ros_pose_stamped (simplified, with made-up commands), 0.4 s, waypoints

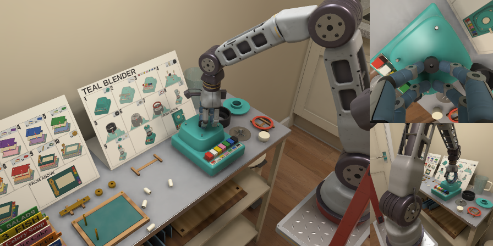R 798 130 118, 1 1 -100, 80 -60 1, 22, tips 18 -18 146, 18 20 146, -18 8 143, -18 -9 143. Base. Camera 139 881 924, 56 -54 -63, -68 -73 2
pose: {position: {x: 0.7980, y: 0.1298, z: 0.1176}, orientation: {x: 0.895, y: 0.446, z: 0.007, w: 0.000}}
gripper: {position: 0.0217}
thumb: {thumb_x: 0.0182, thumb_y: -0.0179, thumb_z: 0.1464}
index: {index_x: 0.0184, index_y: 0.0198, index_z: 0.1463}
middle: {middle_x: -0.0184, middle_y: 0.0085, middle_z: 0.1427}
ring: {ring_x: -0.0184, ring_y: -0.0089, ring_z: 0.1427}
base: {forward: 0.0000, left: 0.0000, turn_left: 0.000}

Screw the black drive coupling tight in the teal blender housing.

pose: {position: {x: 0.7910, y: 0.1462, z: 0.1175}, orientation: {x: 1.000, y: -0.014, z: 0.009, w: 0.005}}
gripper: {position: 0.0071}
thumb: {thumb_x: 0.0184, thumb_y: -0.0124, thumb_z: 0.1445}
index: {index_x: 0.0184, index_y: 0.0106, index_z: 0.1431}
middle: {middle_x: -0.0184, middle_y: 0.0110, middle_z: 0.1435}
ring: {ring_x: -0.0184, ring_y: -0.0114, ring_z: 0.1435}
base: {forward: 0.0001, left: 0.0000, turn_left: 0.000}
